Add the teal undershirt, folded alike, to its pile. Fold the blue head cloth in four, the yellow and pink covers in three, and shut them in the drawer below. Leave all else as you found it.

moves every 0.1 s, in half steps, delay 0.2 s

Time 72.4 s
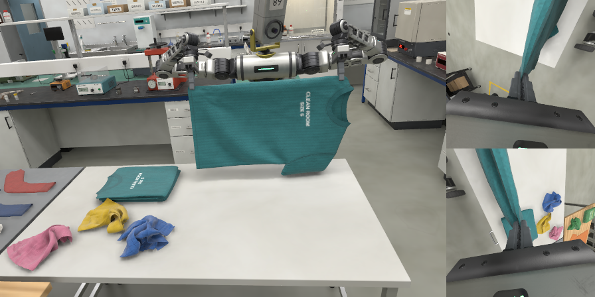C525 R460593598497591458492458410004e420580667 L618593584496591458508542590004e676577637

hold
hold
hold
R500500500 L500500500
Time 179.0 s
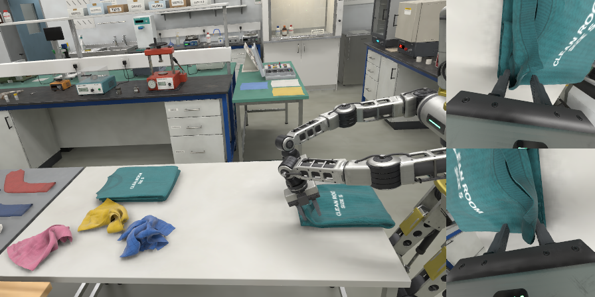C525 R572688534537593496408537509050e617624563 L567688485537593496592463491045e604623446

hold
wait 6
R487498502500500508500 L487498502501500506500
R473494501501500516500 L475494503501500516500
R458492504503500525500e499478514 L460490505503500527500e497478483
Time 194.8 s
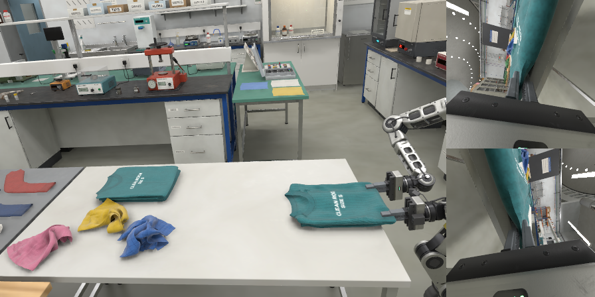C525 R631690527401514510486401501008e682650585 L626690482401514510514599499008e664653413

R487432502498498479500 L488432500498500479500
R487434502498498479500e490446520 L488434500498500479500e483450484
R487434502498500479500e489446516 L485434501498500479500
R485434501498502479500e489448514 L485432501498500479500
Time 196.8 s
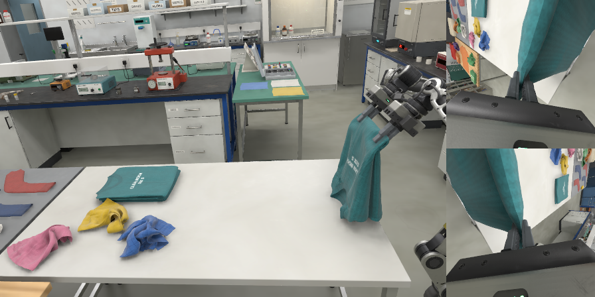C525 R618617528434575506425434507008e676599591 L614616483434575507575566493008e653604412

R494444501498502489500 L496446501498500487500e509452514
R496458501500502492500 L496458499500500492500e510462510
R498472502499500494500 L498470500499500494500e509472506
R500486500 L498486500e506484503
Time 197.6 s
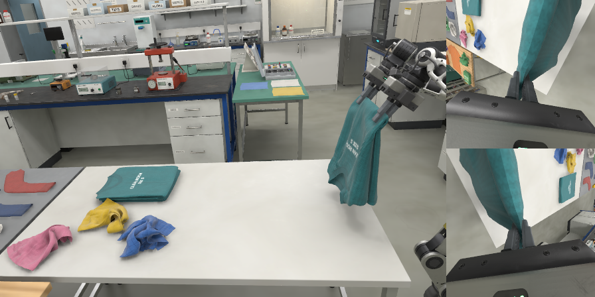C525 R617601528442582505419442508008e675589584 L612601483443582506582557492008e656586415

hold
R498500500 L498500500
R498500502
hold
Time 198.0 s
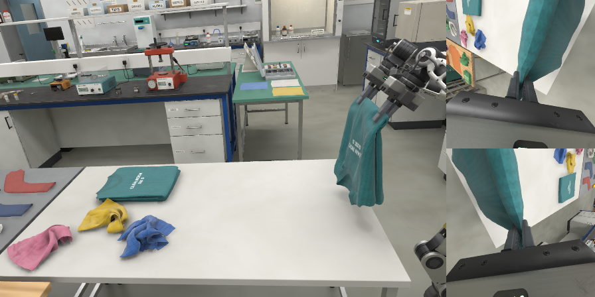C525 R617601528442582505419442508008e675589584 L612601483443582506582557492008e656586415

hold
hold
hold
hold
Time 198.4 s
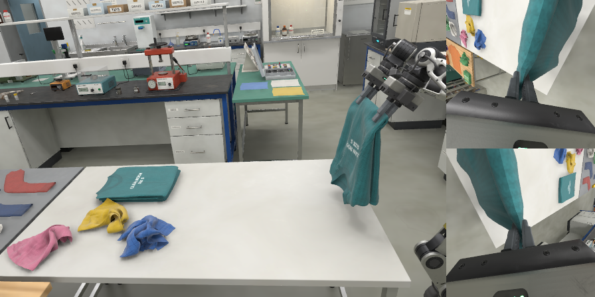C525 R616601528442582505419442508008e675589584 L612601483443582506582557492008e656586415

hold
hold
hold
hold
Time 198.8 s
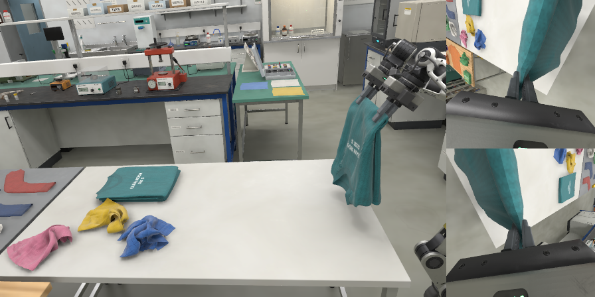C525 R616601528442582505419442508008e675589584 L612601483443582506582557492008e656586415

hold
hold
hold
hold
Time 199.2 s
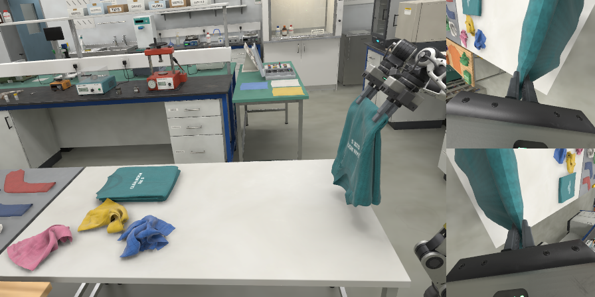C525 R616601528442582505419442508008e675589584 L612601483443582506582557492008e656586415

hold
hold
hold
hold
hold
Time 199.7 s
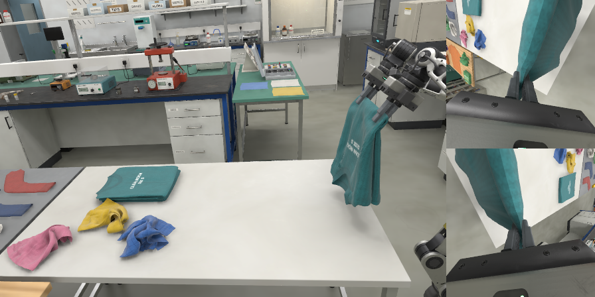C525 R616601528442582505419442508008e675589584 L612601483443582506582557492008e656586415

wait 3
R500494500e498494498 L500496500e500496500
R500482500e498480498 L500482500e500482500
R500466500e500464498 L500464498e500466500
R502454500e500456498 L500452498e500458500
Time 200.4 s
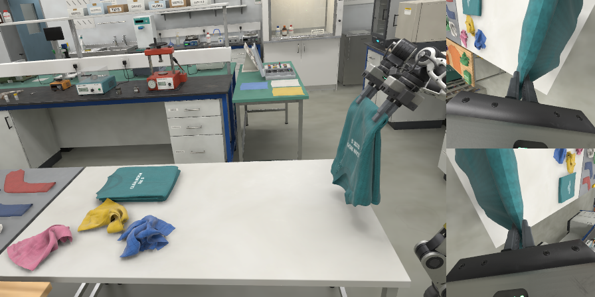C525 R616600528442582505419442508008e675588584 L612600483443582506582557492008e656586415

R502450500e499454496 L500450500e500456502
R500454500e498456498 L500456500e500456500
R500468500e500462502 L500468500e499462496
R500486500e500478502 L500486500e499478496
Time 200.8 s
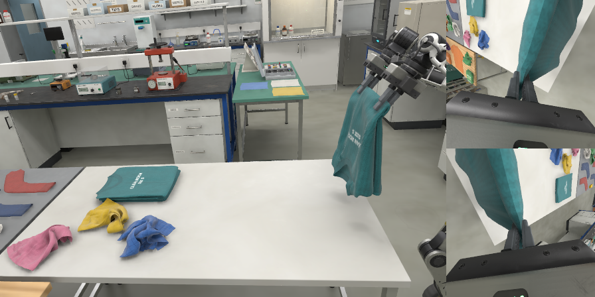C525 R616590528442582505419442508008e675580584 L612590483443582506582557492008e656577416

L500498500
hold
hold
hold
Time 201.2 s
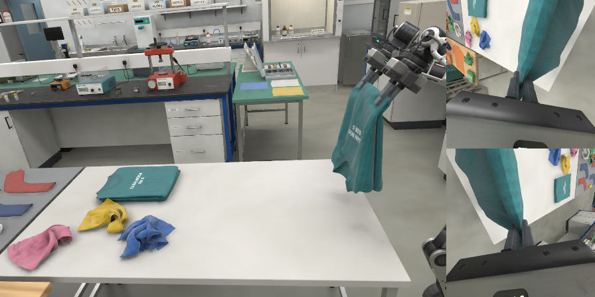C525 R616588528442582505419442508008e675575584 L612588483443582506582557492008e656572415

hold
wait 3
B501500496
B501500489
B500500481
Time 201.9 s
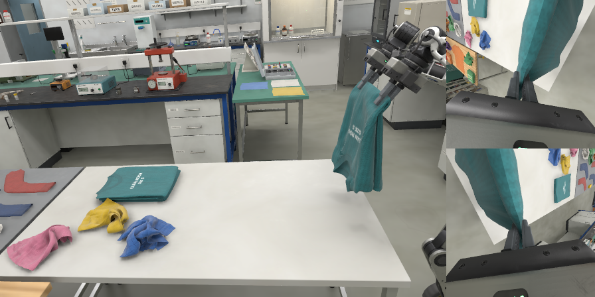C525 R616587529442582505419442508008e675575585 L612587483443582506582557492008e656572416

B500500473
L502498502 B500500466
B500500460
R502500502 B500500453
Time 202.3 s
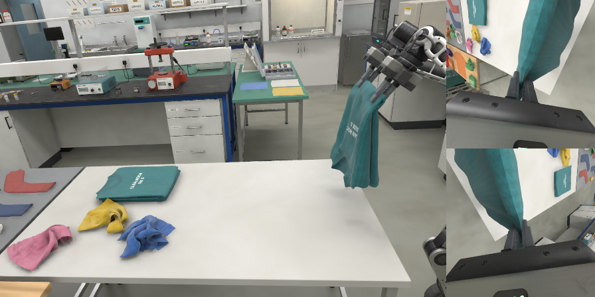C525 R619587536443581509420442513008e679575588 L611587491444582509581557487008e652572420

B500500447
R502498502 B500500441
B500500436
R500500502500502498500 L502500500 B500500431
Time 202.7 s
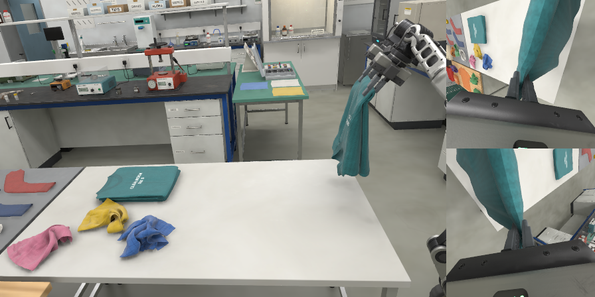C525 R627587554445582517422442525008e693575595 L613587510446582517578557475008e643572433

B500500427
B500500423
R502498500 B500500420
B500500418
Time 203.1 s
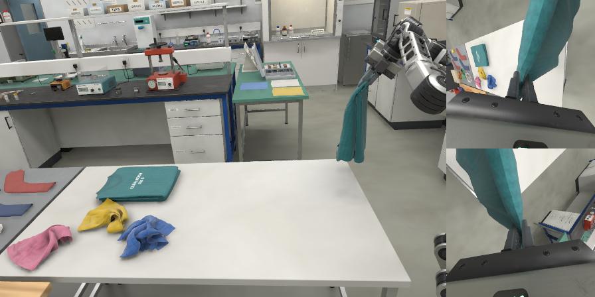C525 R643587577450582529429443541008e716575602 L620587537451582528571557459008e634572454

B500500417
L500500500 B500500416
B500500416
B500500416
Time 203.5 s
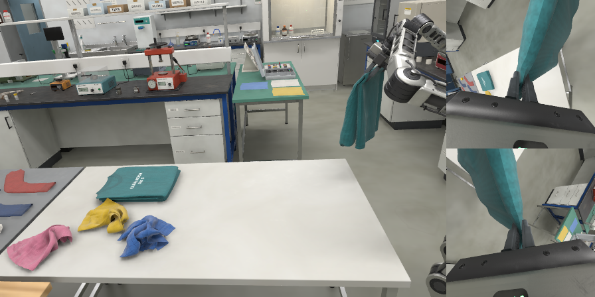C525 R667587598459582540441443557008e744575605 L635587565459582540559557443008e628572481

L502498500 B500500417
B500500418
B500500421
B500500424
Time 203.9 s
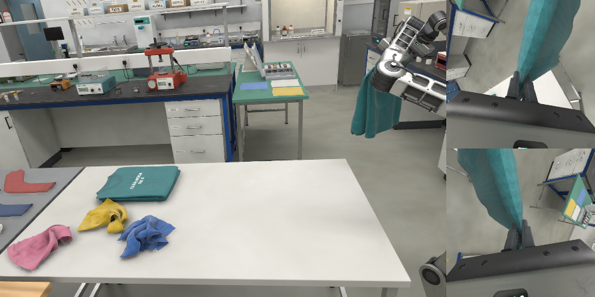C525 R696587613470582549457443570008e772575601 L657587589470582548543557430007e629572510

B500500428
L498500498 B500500433
B500500438
B500500443
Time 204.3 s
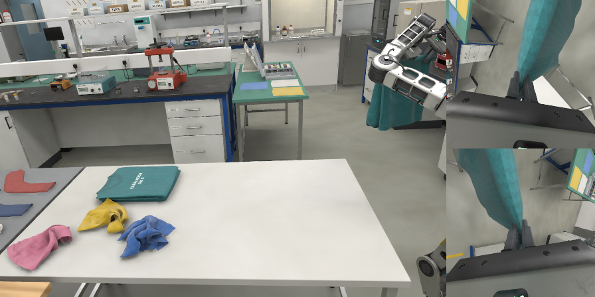C525 R725587620482582554474443578007e797575591 L682587605482582554526557422007e637572535

R498500500 B500500448
B500500455
L498500500 B500500462
B500500469
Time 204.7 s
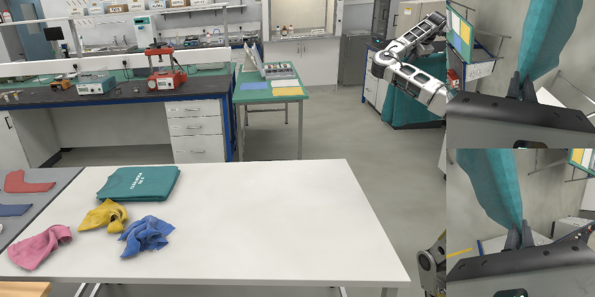C525 R747587621491582557487443581007e813575579 L701587614491582556513557419007e646572552

B500500475
L498498500 B500500483
R498500500 B500500491
B501500497
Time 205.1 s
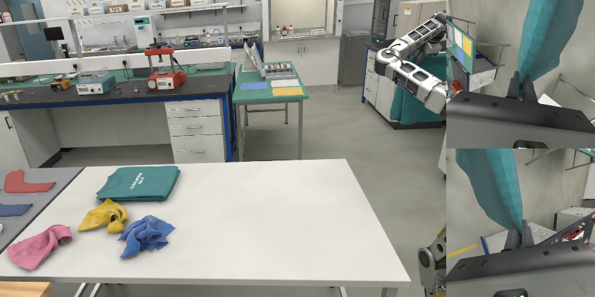C525 R758587620496582557494443582007e822575572 L712587617496582557506557418007e653572561

L498500500 B506500500
B514500500
B523500500
L499502504 B530500500
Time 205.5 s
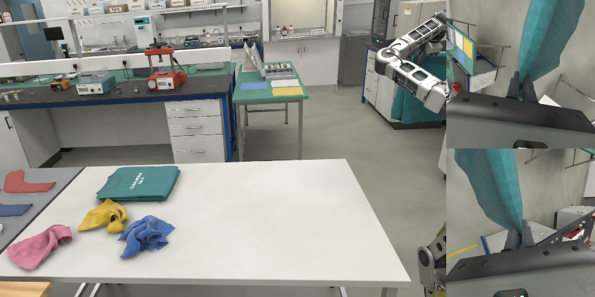C525 R759587621497582557495443582007e823575571 L713587618497582557505557418007e654572564

R500500502 B537500500
B544500500
B550500500
B555500500
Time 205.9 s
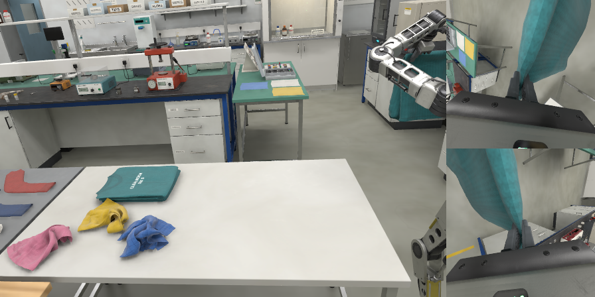C525 R758587634497582557495443582007e822575584 L712587632497582557505557418007e653572576

B560500499
B564500499
B567500500
B570500500
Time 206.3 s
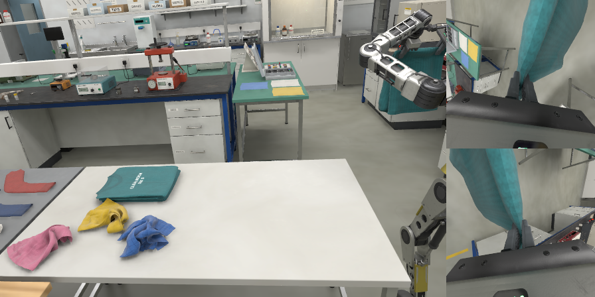C525 R757587659497582557495443582007e821575607 L711587656497582557505557418007e652572599

B572500500
B572500500
B572500500
B571500500
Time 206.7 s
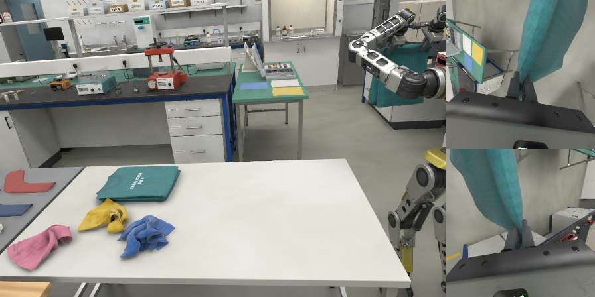C525 R756587694497582557495443582007e819575645 L710587691497582557505557418007e650572637

B569500500
B566500499
R500498498502500500500 B562500499
B558500500
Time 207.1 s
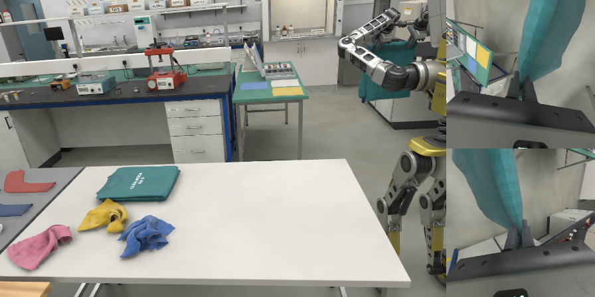C525 R754587720497582557495443582007e818575667 L709587718497582557505557418007e649572660

B553500500
R500500500 B547500500
B541500500
B534500500
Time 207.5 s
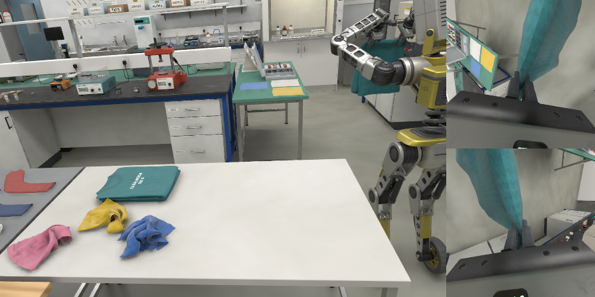C525 R754587745497582558495442581007e818575693 L708587742497582557505557418007e648572685

B526500500
B519500500
B511500500
B505500501
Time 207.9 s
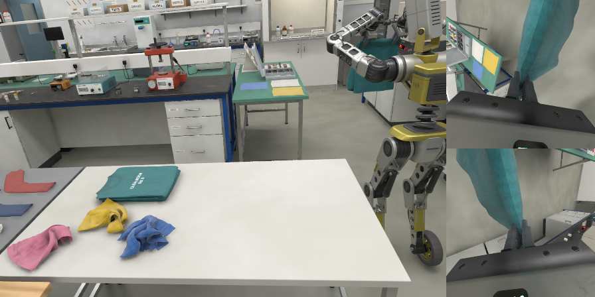C525 R753588758497582558495442582007e817575708 L707588756497582557505557418007e648572700

B503500505
B505500511
B510500519
B515500527
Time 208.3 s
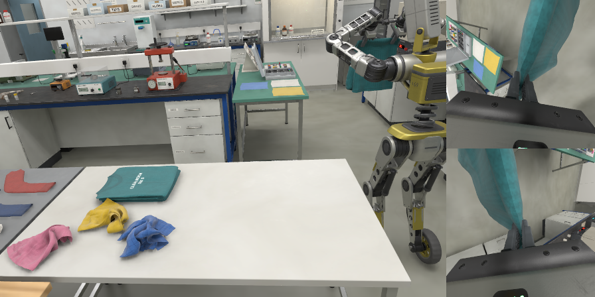C525 R751587761496581558494442581007e815575713 L705587758496582557506557418007e646572703

R498500502 L498502502 B519500534
B522501541
L498500500 B525501547
B528501554
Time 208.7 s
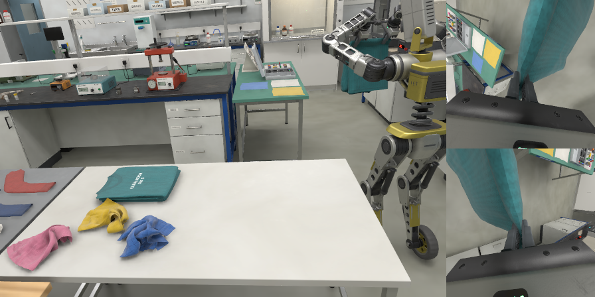C525 R740587768491582557488442581007e810575723 L695587761491582556512557419007e641572702

L498500500 B531502559
B534502564
R496500499 L496500499 B536502569
R498500500500498500500 B538503573
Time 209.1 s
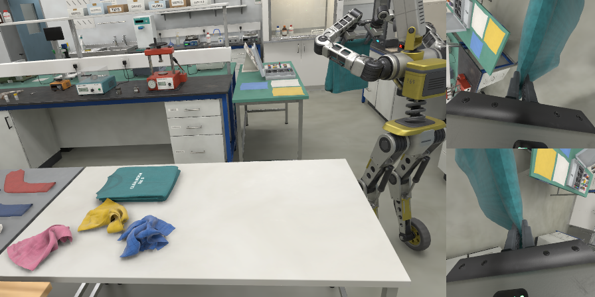C525 R715587780482582555475442577007e793575746 L672587765482582554526557422007e630572698

B540503577
R498500500 B542503580
L498500500500498500500 B543503582
B544503583
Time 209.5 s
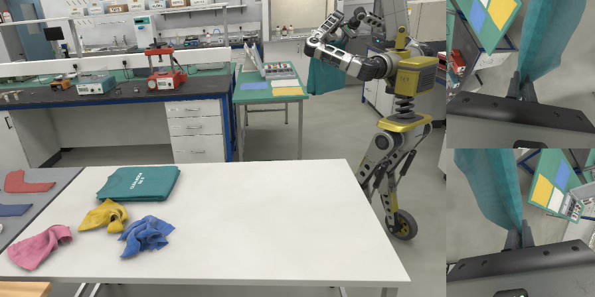C525 R680587788470582549457442570007e764575772 L641587764471582549542557429007e615572690

B544504584
B544504585
B544504585
B544503583
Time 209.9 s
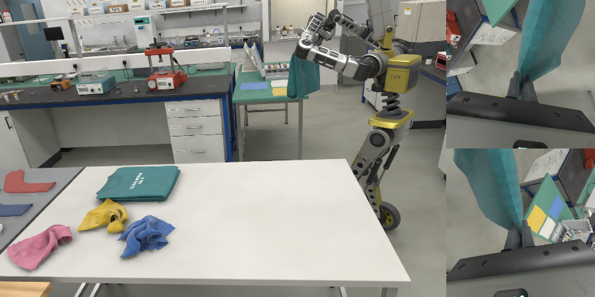C525 R639587789459582540442442557007e725575793 L607587756459582540559557443007e601572677

B543503581
B541503579
B539503576
B538502573
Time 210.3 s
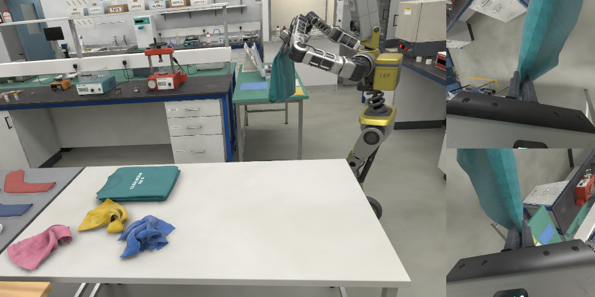C525 R595587777449582527428442539007e671575805 L574588736450582527572557461007e589572657

B536502568
B533502563
B530502558
L502498500 B527501553
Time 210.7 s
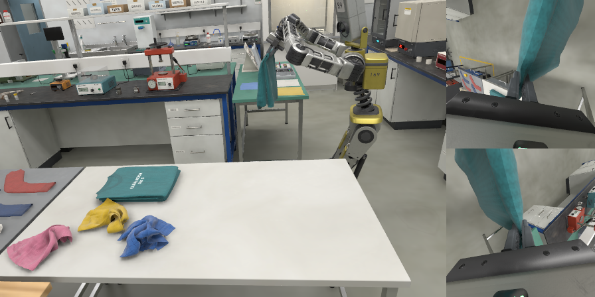C525 R569587763445582517422442525007e642575805 L555588719446582517578557475007e585572645

B524501546
R502500502 B521501539
B518501533
R502498500 B514500526
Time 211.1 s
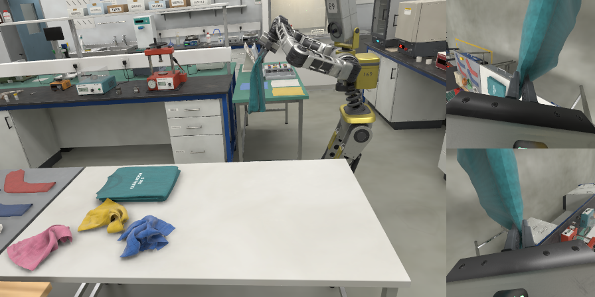C525 R548587746443582508419442512007e609575798 L542587701444582508581557488007e583572631

B509500518
R503498505500500500500 L502498502 B505500510
B503500504
B505500500
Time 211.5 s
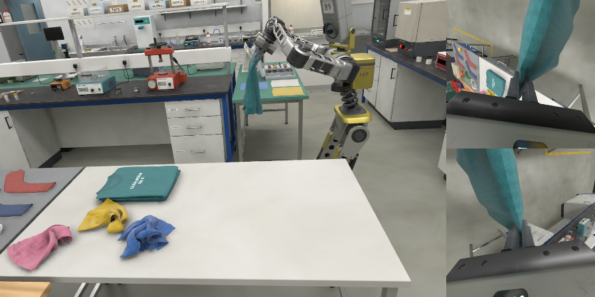C525 R542587739442582505419442507007e600575796 L538587694443582505582557493007e583572627

B511500499
B520500500
B528500500
B535500500
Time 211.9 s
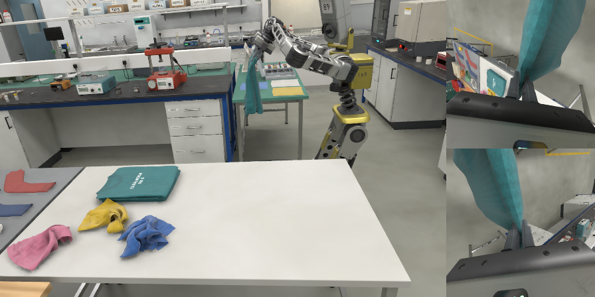C525 R539587740442582505419442507007e597575796 L535587694443582505582557493007e580572627

B541500500
B548500500
B553500500
B558500500
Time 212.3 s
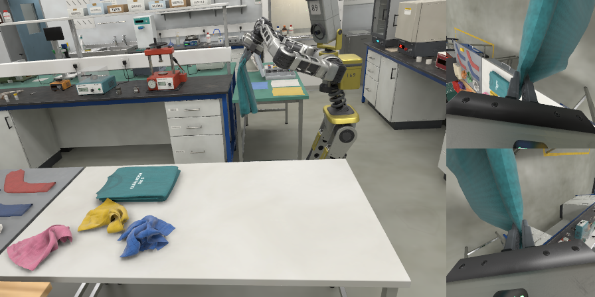C525 R523587741442582505419442507007e583575797 L519587695443582505582557493007e566572628

B562500500
L500500500 B566500499
B568500499
B571500500
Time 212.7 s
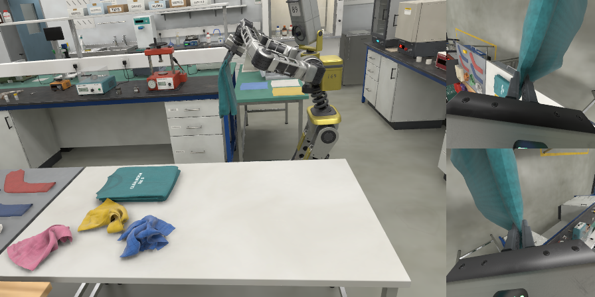C525 R498587744442582505419442507007e559575800 L494587698443582505582557493007e542572631

B572500500
B572500500
B572500499
L502500500502500500500 B571500499
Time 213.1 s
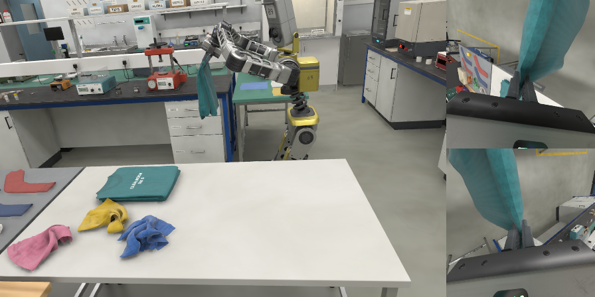C525 R463587748443582505419442507007e521575804 L459587702443582505582557493007e504572635

L500500500 B569500499
B566500500
B562500500
B558500500
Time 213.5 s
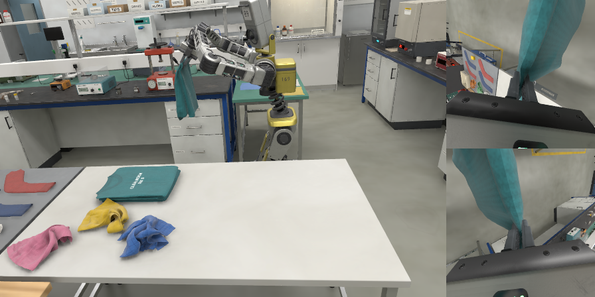C525 R437587751443582505419442507007e498575806 L432588705443582506582557493007e481572637

B553500500
B548500500
B542500500
B535500499
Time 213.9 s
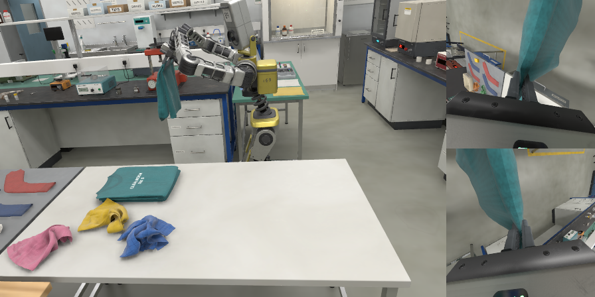C525 R410587753443582505419442507007e468575809 L406588708443582506582557493007e450572640

B528500499
B520500500
B513500500
B506500501
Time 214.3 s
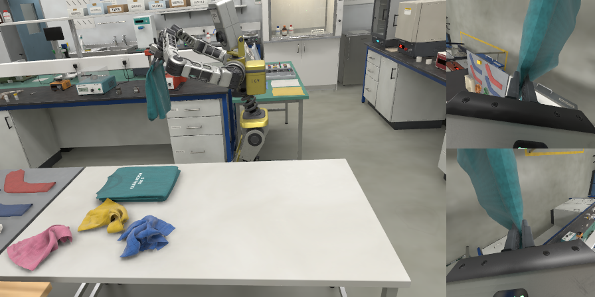C525 R398587755443582505419442508007e458575811 L394588709443582506582557493007e440572642

B503500505
B504500513
B509500524
R498502498 B514500534
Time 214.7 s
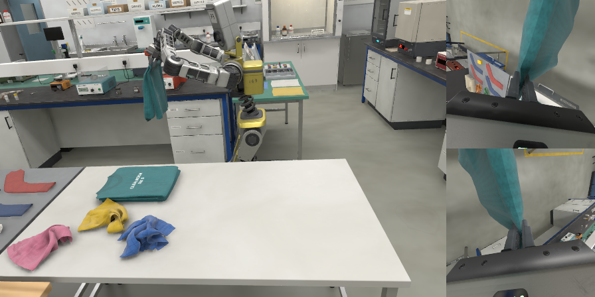C525 R395587754442582504419442507007e453575811 L392587708443582505582557493007e436572642

B517500544
R498500498 L498500498 B520501553
L501500496 B523502561
L501500496 B526502567
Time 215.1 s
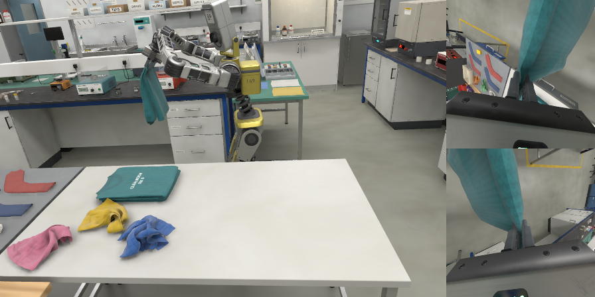C525 R384587737442582497418442496007e434575801 L387587692443582497582557504007e440572631

R498500498 B528501572
B530502576
B530502579
R501500496 L501500496 B531502580
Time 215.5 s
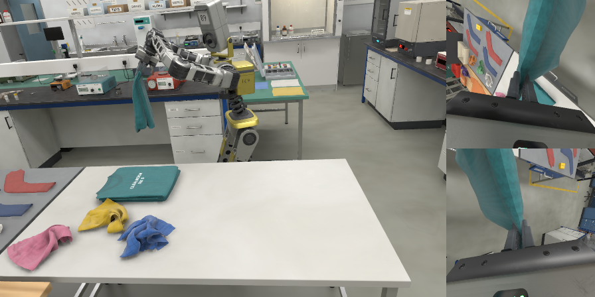C525 R373587712444582486421442481007e413575786 L384587667444582487580557519007e446572620

B531502581
B530503579
B529503576
B527502572
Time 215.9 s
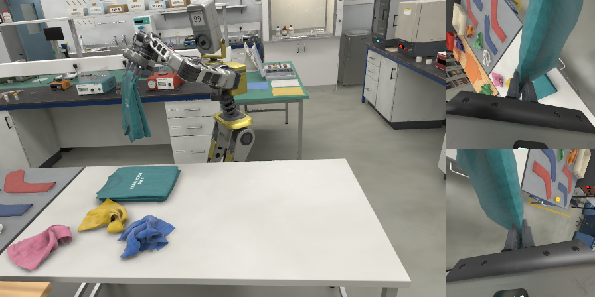C525 R365587671450582472429442460007e381575750 L387587631450582473572557540007e462573601

B525501566
L500498502 B523501559
R499498504 B520501552
B516501543
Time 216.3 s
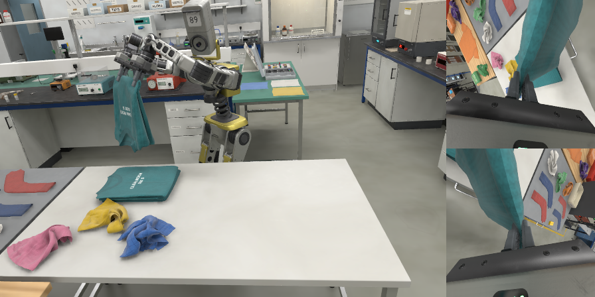C525 R366587644456582463437442448007e369575728 L395587609456582464563557552007e473573593

B512500534
L499498504 B509500523
R499500504 B505500513
L498500502 B503500504
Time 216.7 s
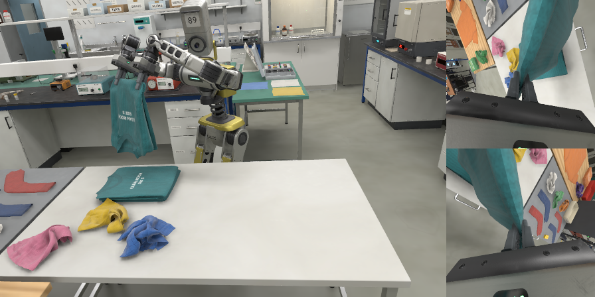C525 R369587626460582458444442441007e362575708 L403587595460582459556557560007e482572588

B503500500
B504500499
hold
B502500500
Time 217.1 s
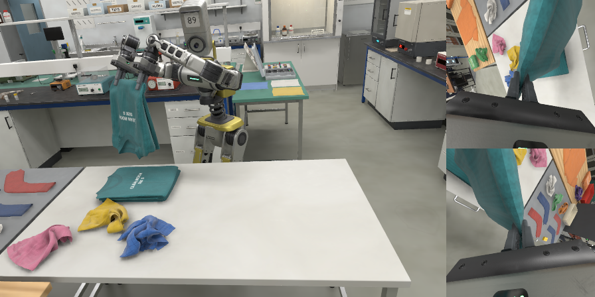C525 R369587624461582458444442440007e360575704 L402587593461582458556557560007e483572587

B502500501
B503500500
B504500500
B505500500
